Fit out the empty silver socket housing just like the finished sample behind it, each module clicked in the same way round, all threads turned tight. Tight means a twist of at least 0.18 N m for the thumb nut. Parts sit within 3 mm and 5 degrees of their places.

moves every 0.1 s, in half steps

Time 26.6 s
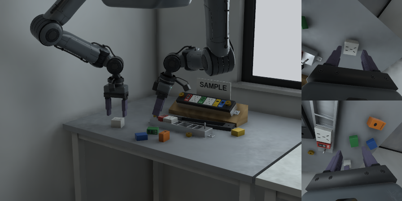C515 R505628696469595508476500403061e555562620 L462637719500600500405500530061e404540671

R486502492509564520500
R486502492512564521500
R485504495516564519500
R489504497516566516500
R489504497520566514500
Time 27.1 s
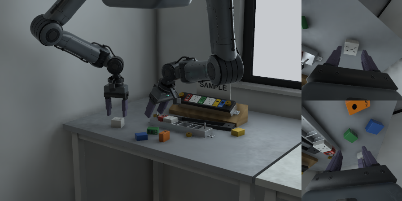C515 R501629695466586538424499435061e556563594 L463637719500600500405500530061e404540671

R490506494521564511500
R493508492521564508500
R496510493524566505500
R498514492524566502500
R497518490522564498500
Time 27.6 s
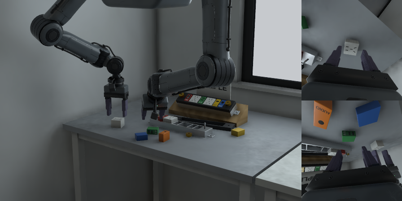C515 R500632693493573567400498492061e544562582 L463637719500600500405500530061e404540671

R498522492517552497500
R499522494512536497500
R502516499507518496500
R500506500
hold
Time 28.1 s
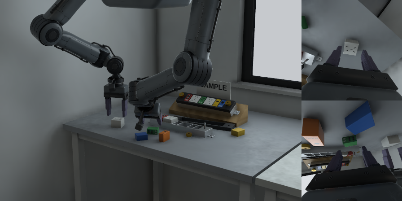C515 R500636692515567573402500520061e530561584 L463637719500600500405500530061e404540671

R500500500500500500500
R500502500
R502518499
R502536499498500501500
R502542499
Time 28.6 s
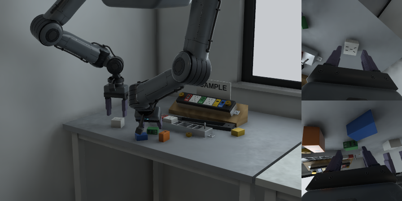C515 R500641691515567573402499521061e529561586 L463637719500600500405500530061e404540671

R500540500500500500473
R499528498
R499514498
R500506500
hold
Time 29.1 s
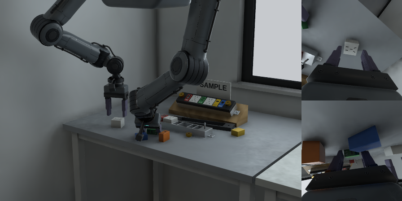C515 R500647691515567573402499521047e528561589 L463637719500600500405500530061e404540671

hold
hold
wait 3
R501476502494486501500
R502452503489472502500
R508452505484454500500e591508477
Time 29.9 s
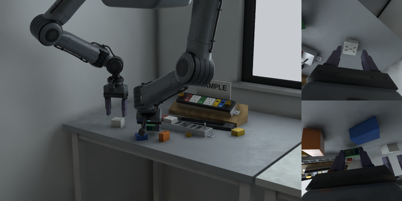C515 R500641692507570571401500511044e534562585 L462637719500600500405500530061e404540671

R506462506478440499500e605506493
R507470508477434497500e598504509
R508476505476434495500
R510482501477434493500
R512486500478434490500
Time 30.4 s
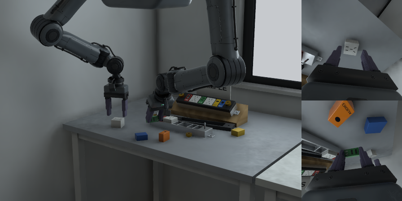C515 R502633693475584549412500453044e556563589 L463637719500600500405500530061e404540671

R514490501480434486500
R515490502481434483500
R517492501482434481500
R518492503483434480500
R519494505488434479500
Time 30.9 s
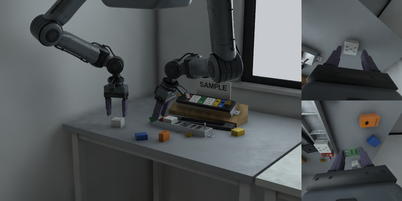C515 R507631693470594516456501410044e557563609 L463637719500600500405500530061e404540671

R519494505491434477500
R522494506495434475500
R521494508496434474500
R521496508499434475500
R522496510502434476500
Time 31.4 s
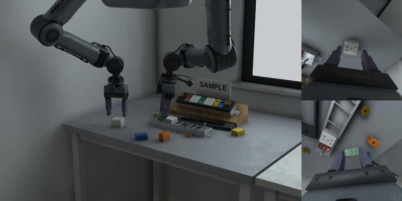C515 R513629695489599499517501401044e557558630 L462637719500600500405500530061e404540671

R522496510506436478500
R522496513510436478500
R522498513514436480500
R521498516515436482500
R521498516516436484500
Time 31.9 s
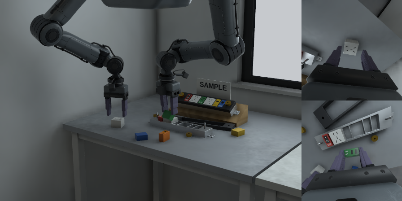C515 R519628698508599509571500430044e566553638 L462637719500600500405500530061e404540671

R517498518520436486500
R516498516522434489500
R515498517521434492500
R513498518523436496500
R512498516525436499500
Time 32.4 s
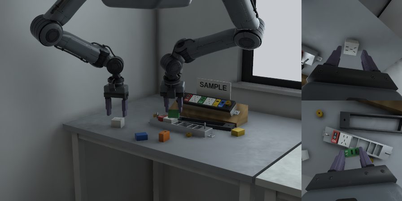C515 R523628703505594534599500485044e587539645 L463637719500600500405500530061e404540671

R511498514524434502500
R511498514524434505500e553430520
R506500515524434509500e546458491
R505502513523434512500e541488464
R507502512522434513500e534506452
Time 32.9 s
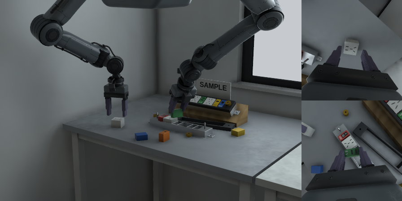C515 R526629707475584548589500546044e601525645 L463637719500600500405500530061e404540671

R504504511521438516500e523512456
R503508510515452514500e509510476
R501508506511466510500e500510488
R501506502506482506500
hold
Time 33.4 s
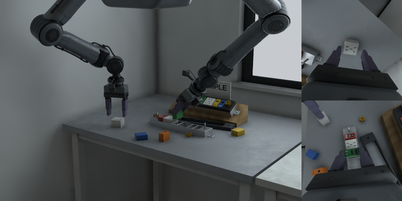C515 R527630708449575543564500577044e604528639 L463637719500600500405500530061e404540671

hold
hold
R499508503
R498516501
R498520501
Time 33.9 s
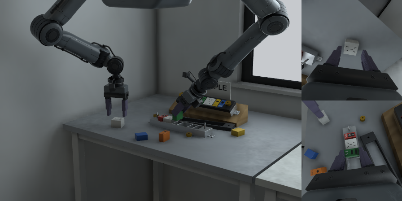C515 R527632708448575542564500577044e603529639 L463637719500600500405500530061e404540671

R501520502
R500516500
R500512500
R500508500
R500506500
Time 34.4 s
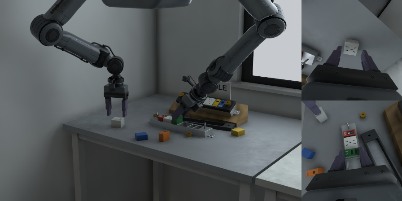C515 R527636708449575542564500577044e600531640 L463637719500600500405500530061e404540671

hold
hold
hold
hold
R498508501
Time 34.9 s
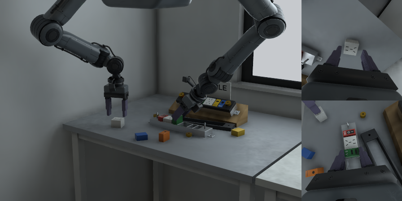C515 R527636708449575542564500577044e600531640 L463637719500600500405500530061e404540671

R500516500
R498520501
R498520501500500500500
R498520501
R498522501
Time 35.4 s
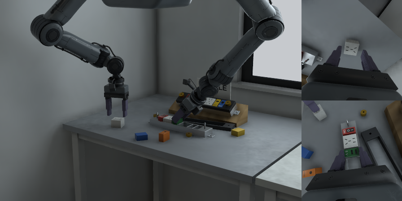C515 R527639708448574542563500577044e598533639 L463637719500600500405500530061e404540671

R498518501
R498514501
R498506501
R498498501
R498496501
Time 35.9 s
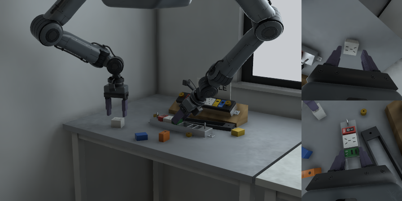C515 R527640708448575542563500577044e598533640 L462637719500600500405500530061e404540671

hold
hold
hold
R499496503501500502511
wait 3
R500498500500500500500
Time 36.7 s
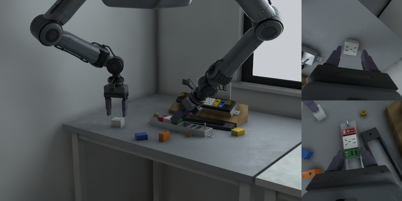C515 R527639709448574542563500577054e598533640 L463637719500600500405500530061e404540671

hold
hold
hold
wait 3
R502502499
hold
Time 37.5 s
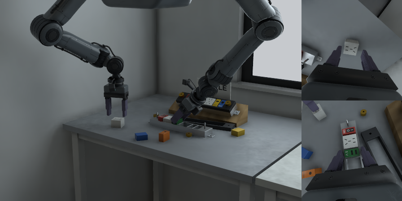C515 R527639708448574542564500577055e598533640 L463637719500600500405500530061e404540671

hold
hold
L502514499
L504528500498502501500
L504532500
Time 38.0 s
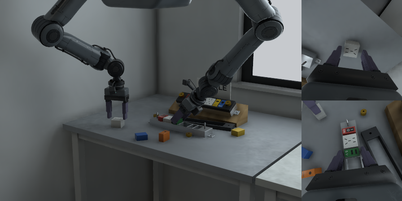C515 R527640708448574542564500577055e598533640 L463641719500600499405500531061e405541672

L503528501500502500472
L500518500
L499508498
hold
hold
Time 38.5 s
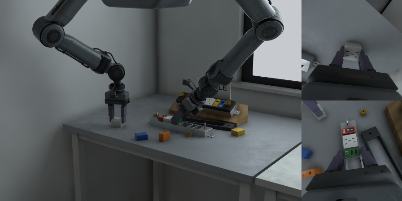C515 R527640708448574542564500577055e598533640 L463644719500600499405500531044e405542674

hold
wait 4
R503474494 L510474497500494500500
R509448483 L528448493500484500500
R523438461 L565442485499470498500
R533440438e562468436 L594448479500456500500
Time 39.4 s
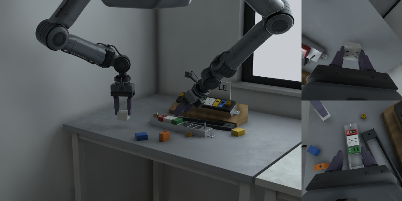C515 R529630704448574542564500577055e606527636 L470636717500600499402501519044e410544666

R540448423e561472418 L612460473500448500500
R542460415 L615474471500446500500
R542472414 L615482474500444500500
R544480413e534478401 L615488474500444500500
R544486409e526482394 L616496473499444498500
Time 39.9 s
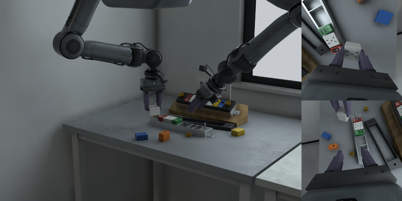C515 R542620679449575542564500577055e620520612 L504628709500600499407500462044e423554670

R546492405 L615500471499444498500
R546496410 L615506471500444500500
R547500410e505474402 L611512476500446500500
R547506410e497478404 L587518481500460500500
R542512410 L554520485501474497500
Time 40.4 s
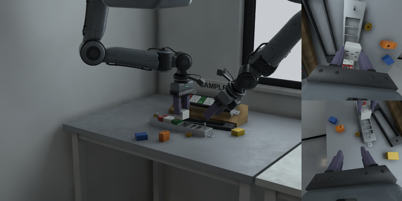C515 R555619653449575542564500577055e623513585 L532632703500600499434500425044e443562684

R530518433 L524512493501486497500
R520520460
R510512482
hold
R500502500 L500500500
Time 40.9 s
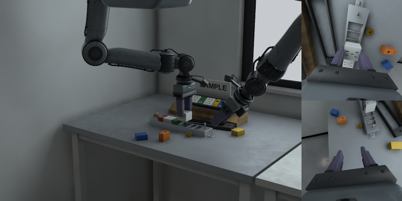C515 R559622646448574542564500577055e622510578 L534633702501600500437500423044e445563685

hold
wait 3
R499498503
hold
hold
hold
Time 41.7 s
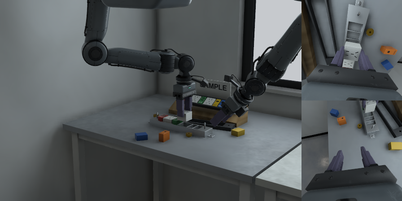C515 R559622646448574542564500577055e622511578 L534633702501600500437500423044e445563685

L502510499501500502500
L504518500500500504500
L504520500
L502518499
L499516498
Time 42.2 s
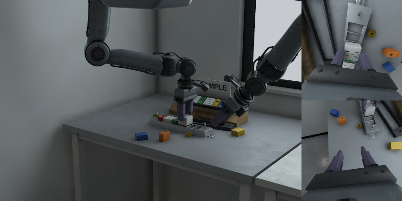C515 R559622646448574542564500577055e622511578 L534637702499600500437499423044e448563686

L500512500
L503508501
L500506500
hold
hold
L502500499
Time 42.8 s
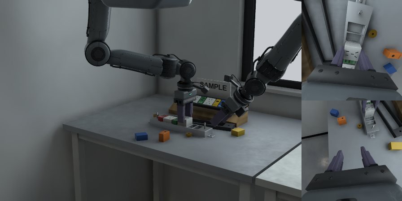C515 R559622646448574542564500577055e622511578 L534639702499600500437499423044e448563686

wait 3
L502500499
hold
hold
L502508499
L502514499
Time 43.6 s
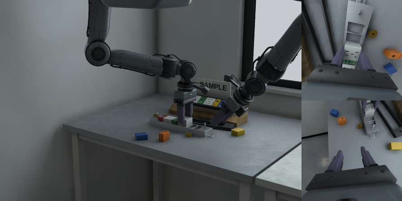C515 R559622646448574542564500577055e622511578 L534640702499600500437499423044e448563686

L503520498
L503522498
L503520498
L503522498
L503518498e500500507
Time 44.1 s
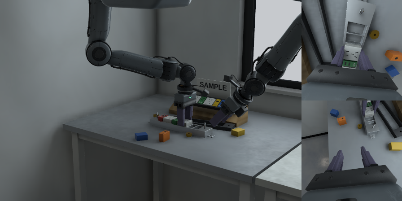C515 R559623646448574542564500577055e622511578 L534642702499600500437499423044e449564686

L503514498
L503506498
L503498498
L503496498
hold
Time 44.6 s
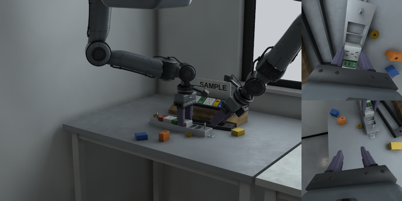C515 R559622646448574542564500577055e622511578 L534642702499600500437500423044e449564687

hold
L503498498500500500511
hold
hold
hold
hold
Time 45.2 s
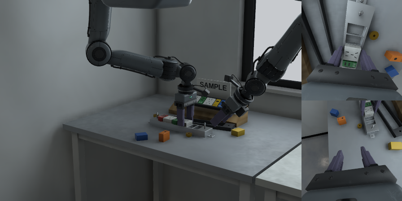C515 R559622646448574542564500577055e622511578 L535642702499600500437500423055e449564687

hold
hold
L511474498497502495500
L519452496493502492500
L516466495494502494500
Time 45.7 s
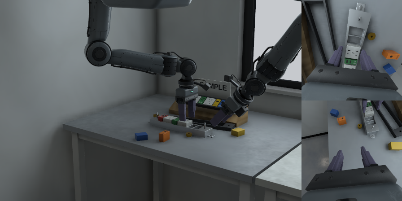C515 R559622646448574542564500577055e622511578 L537636701503600497436500423055e449563684

L505490497e500500504
Le500502519
hold
Le504500514
R501500497 Le507500519
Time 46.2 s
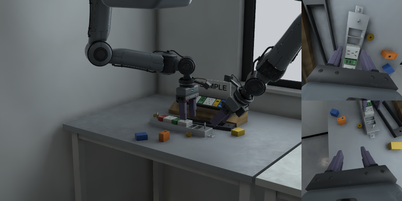C515 R559622646448575542564500577055e622511578 L537635701503600497436500423055e449564687

L508496502498500497506e512502512
L534482491487504487500e527504475
L559472481477508477500e546502440
L568478478475508473500e556498434
L568488481475508473500e563494446
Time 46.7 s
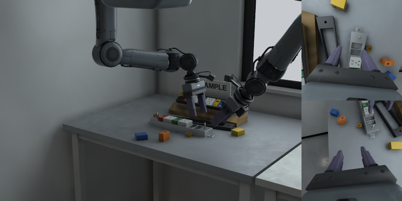C515 R559622646448575542564500577055e622511578 L550631698520596481432500427061e458564679

L567494484475508473500e569492464
L569496483475508473500e567494495
L569500480473508474500e557500529
L566502482473508474500e550500549
L564504483473508474500e548496550
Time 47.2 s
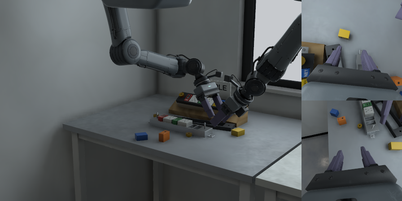C515 R559622646448574542564500577055e622511578 L569630693540580456426500433061e475563680

L565508480471506475500e550492561
L565514480471508475500e554488572
L559518486475508478500
L544522492481504483500
L526520494487502489500
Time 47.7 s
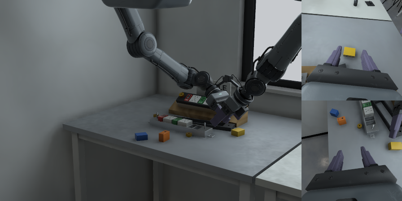C515 R559622646448574542564500577055e622511578 L584635688551559437422500437061e491559697

L511514498
hold
L498502501500500500500
hold
hold
hold
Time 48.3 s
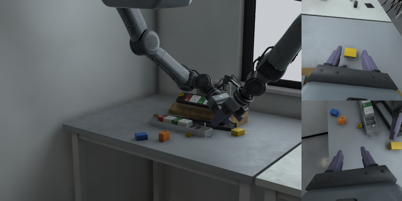C515 R559622646448574542564500577055e622511578 L585636688552557436422500437061e494557701

L500520500
L502540499500498500500
L502544503
L500540504500498500473
L501526502e539468538
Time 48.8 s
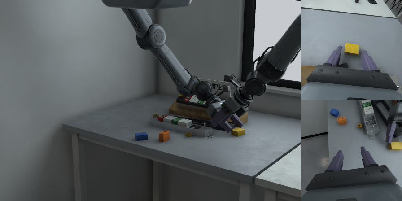C515 R559622646448574542564500577055e622511578 L585645688553557437423500436061e502551710

L501512497
L498506492501502502500
L499502498
hold
hold
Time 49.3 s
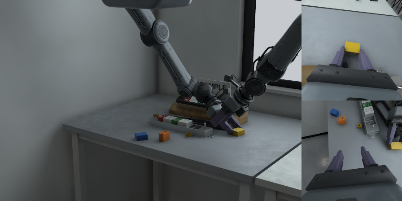C515 R559622646448574542564500577055e622511578 L585646688552557437423500437044e504549712

hold
hold
hold
L497494511503498501500
L496478505504498502500
L494466490502500503500
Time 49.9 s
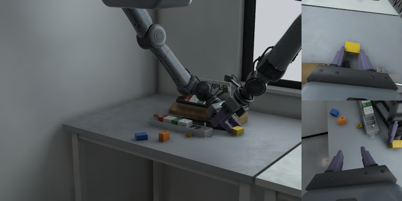C515 R559622646448574542564500577055e622511578 L584644690552559438423501436044e498554707

L496466489502500503500
L490464499509500507500
L482460506517498513500
L474460504520496518500
L473464505524496521500
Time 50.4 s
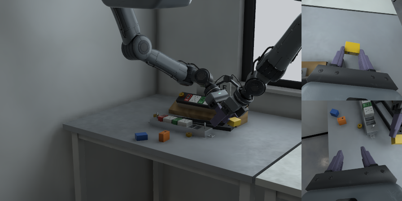C515 R559622646448574542564500577055e622511578 L581635689547569445424500435044e485561692

L472470507527496521500
L470474508528496523500
L467480508526496524500
L469482507526496524500
L467484508526496524500e478502483
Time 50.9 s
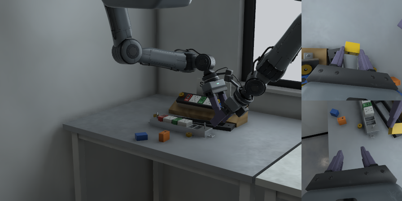C515 R559622646448574542564500577055e622511578 L572627690529590468427500432044e476563685

L467486508526496524500e477502485
L466488506526496524500e479504501
L466490506526496524500e481504516
L467492508526496524500e486504524
L467492508524496525500e493502532
